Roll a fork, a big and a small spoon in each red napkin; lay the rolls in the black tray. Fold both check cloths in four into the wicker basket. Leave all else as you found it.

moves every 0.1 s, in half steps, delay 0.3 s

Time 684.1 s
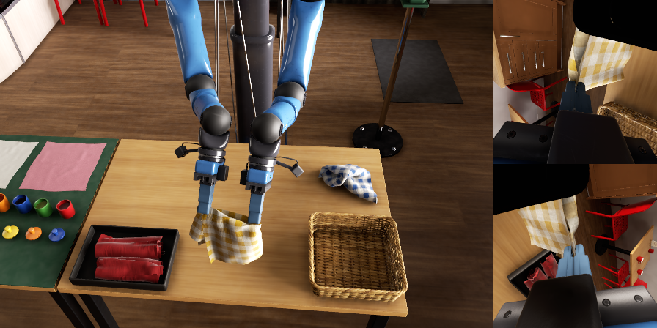C545 R477714420485575436483434427004e467699530 L508715412485576436517565574002e536701521

B499552519
B499546518
B499541516
B499534513
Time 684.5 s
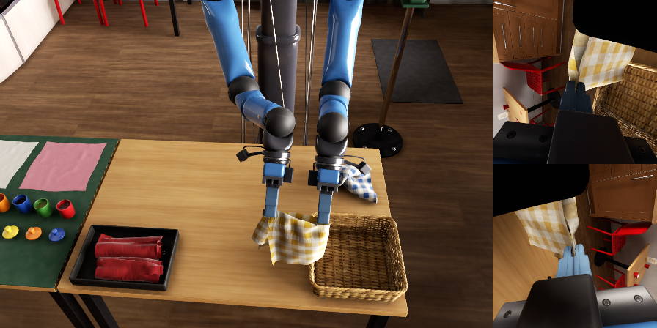C545 R522714417489575435489434426004e507699526 L554715412490576435511565575002e577701523

B500526509
B500517506
B500509504
hold
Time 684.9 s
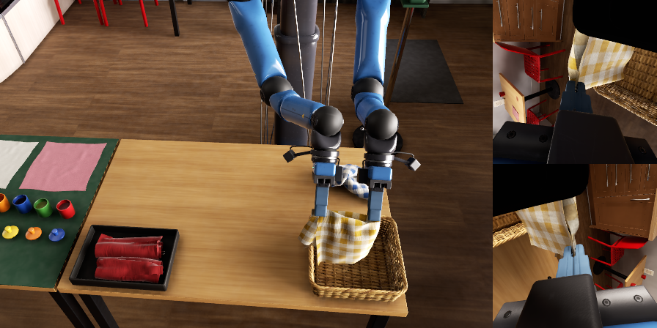C545 R547714417492575434492434425004e523699525 L579715413492576435508566575002e593701524

hold
hold
hold
hold
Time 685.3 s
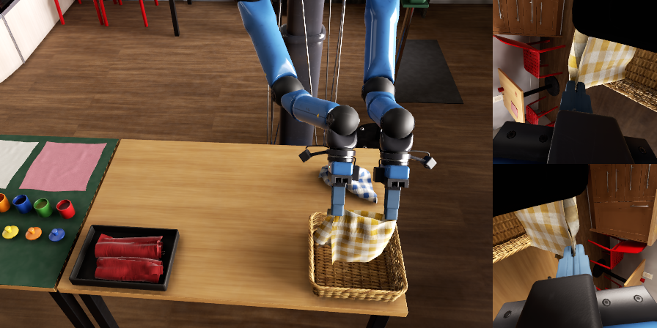C545 R554714417493575434493434425004e529699525 L587715414493576435507566575002e599701525

hold
hold
hold
hold
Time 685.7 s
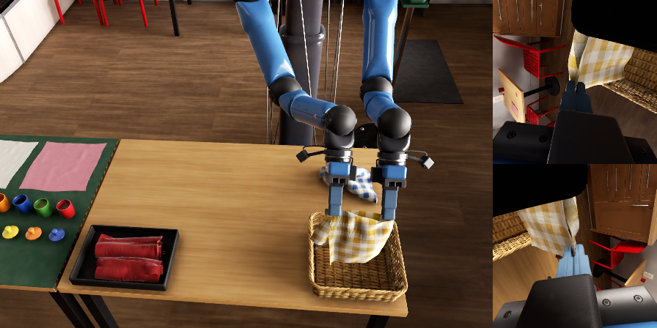C545 R553714417493575434493434425004e529699525 L586714414494576435507565575002e599701525

hold
hold
hold
R500506502e500506500 L500506502e500506500
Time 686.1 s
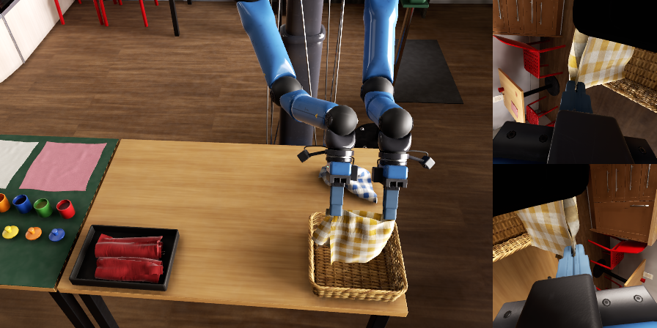C545 R553714417493575434493434425004e529699525 L586714414494576435507565575002e599701525

R500520500e500520500 L500520500e500520500
R500534500e500536500 L500536500e500536500
R500546500e500544500 L500546500e500544502
R500552500e499546502 L500550500e500544502
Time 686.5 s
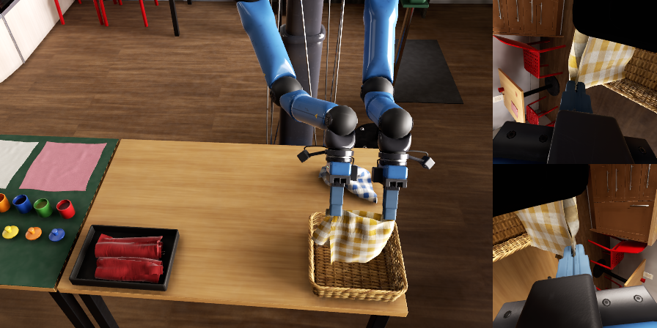C545 R553715417493575434493434425004e529701525 L586716414494576435507566575002e599703525

R500546500e499542502 L500544500e500542502
R500538502e500540500 L500538502e500540500
R500528502e501536498 L500528502e500536498
R500512500e501524496 L500514500e499524496
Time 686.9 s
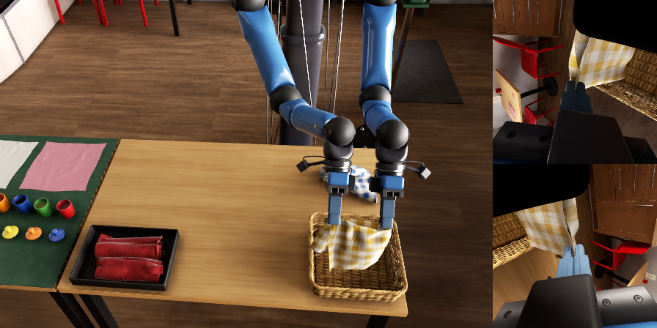C545 R553726417493575434493434425004e529710525 L586726413494576435507565575002e599713525

hold
hold
L499498502
R499500502
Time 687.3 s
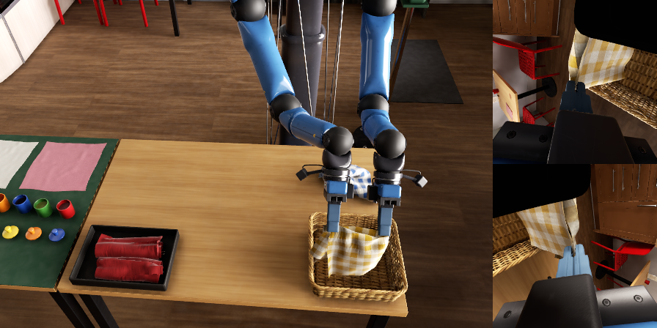C545 R554731417493575434493434425004e529716525 L586732413494576435507565575002e599718525

hold
hold
hold
hold
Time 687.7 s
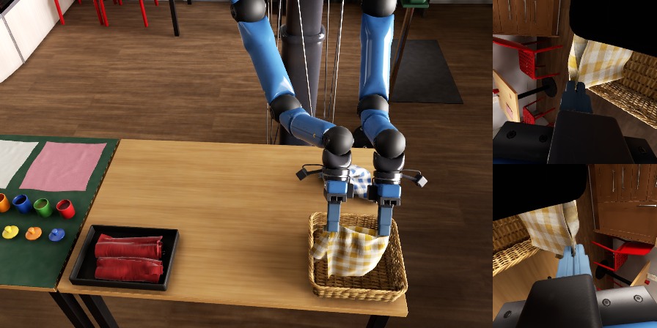C545 R553731417493575434493434425004e529716525 L586731414494576435507566575002e599718525

hold
hold
hold
R500500500 L502500500
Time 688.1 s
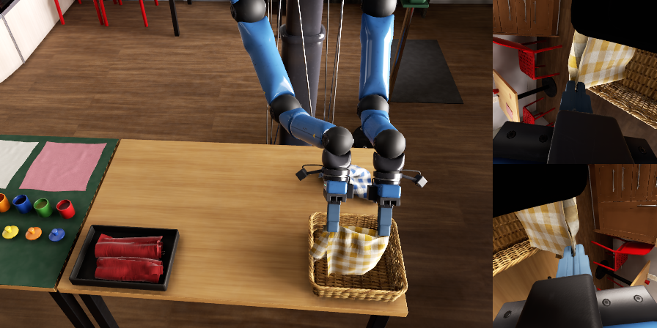C545 R553731417493575434493434425004e529716525 L586731413494576435507565575002e599718525

R504504499 L504504499
R510510498 L508508498
R513516495 L513514495
R515518492 L515518492
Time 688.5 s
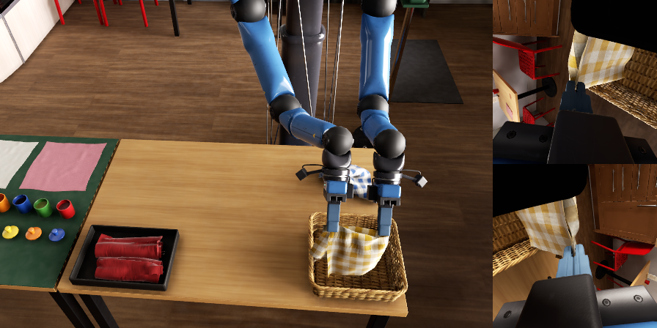C545 R553731417493575434493434425004e529716525 L586732413494576435507565575002e599718525

R514518490 L514518490
R514518488 L512516491
R512518489 L510516489
R508516490 L510514489498500500500
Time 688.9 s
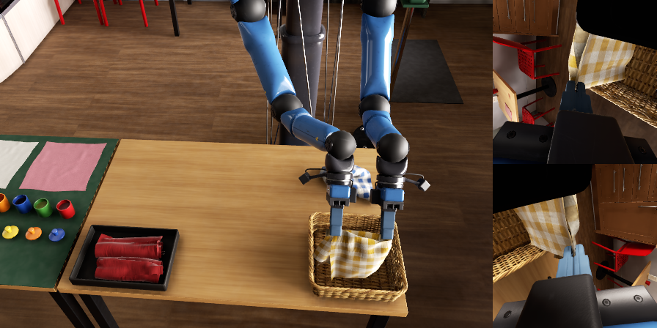C545 R556734416493575434493434425004e530715524 L588735412494576435507565575002e600718525

R505512488 L507512488
R505512485 L505514486498500500500
R504512481498498499500 L502512481
R501512479 L501512479498500499500
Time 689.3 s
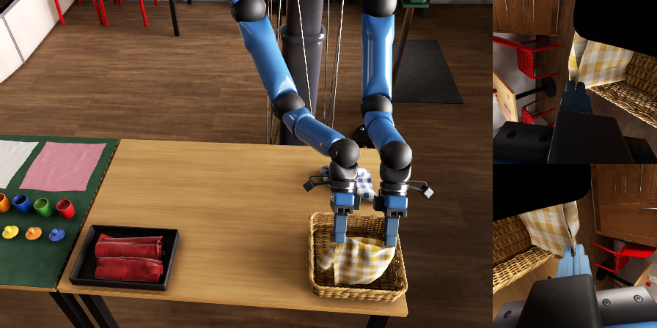C545 R558739413493575434493434425004e531712523 L591738410494575434507566575002e602718524

R499512478498500500500 L499510478
R500510475 L498510476498500500500
R501510477498500500500 L499508478
R500508482 L500510482498500500500
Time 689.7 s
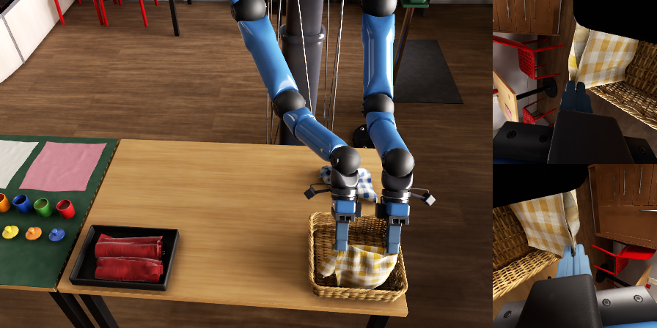C545 R559742408494574433493433426004e532707520 L591742405494574433507567574002e602714521

R499508486 L499510486
R498508492 L500508492500500500500
R498508500502500500500 L500508500502500500500
R499510506504500499500 L499508506504500499500
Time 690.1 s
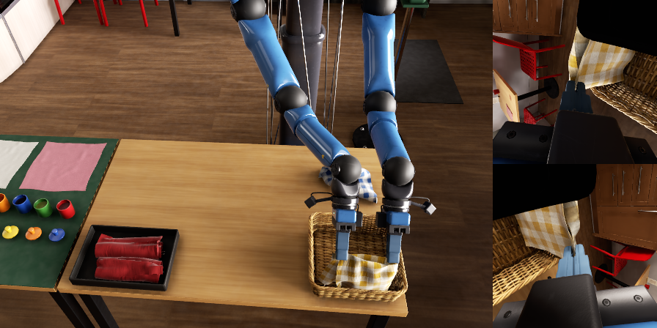C545 R559744403493574433493432427004e532700516 L591744400493574433507568573002e602709519

R501508514504500499500 L501508514504500501500
R501508520506500499500 L501508520506500501500
R502508526508500500500 L502508526508500498500
R503506528508500500500 L503506528508500498500
